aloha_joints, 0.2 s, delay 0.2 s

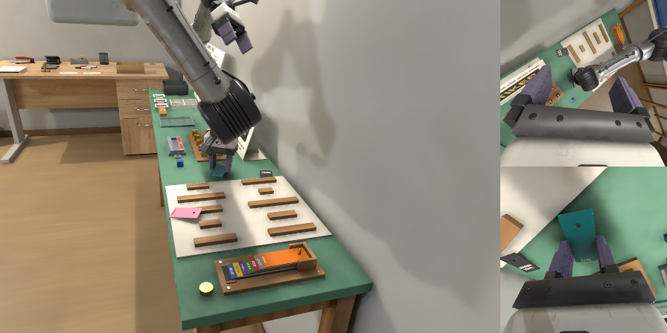R joints 35 23 -91 99 35 -78 21, 301 -40 15, 0 1 -100, -88 47 0, 39. L joints 39 33 -50 141 51 -83 -136, 362 36 372, 29 -61 -74, -67 -68 30, 94. Torso joints 529. Base. Camera 84 -975 465, 29 86 -42, 95 -29 6
[0.682, 0.569, -0.881, 2.460, 0.892, -1.456, -2.379, 1.00, 0.610, 0.397, -1.589, 1.733, 0.613, -1.362, 0.365, 0.41, 0.529, 0.000, 0.000, 0.000]

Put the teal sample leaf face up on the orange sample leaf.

[0.682, 0.569, -0.881, 2.461, 0.892, -1.457, -2.379, 1.00, 0.709, 0.599, -1.665, 1.887, 0.682, -1.297, 0.016, 0.31, 0.529, 0.000, 0.000, 0.000]
